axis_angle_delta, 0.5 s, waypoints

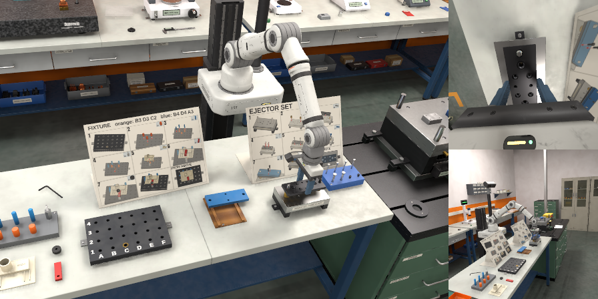R 692 48 94, 0 0 -100, -100 -2 0, 56. Base. Camera 1645 -670 1150, -72 29 -63, 32 95 8

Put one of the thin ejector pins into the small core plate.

position: 0.0 0.0 -0.1; rotation: -0.07 -1.00 0.06 0.1; gripper: 7.1
base: 0.0 0.0 0.0
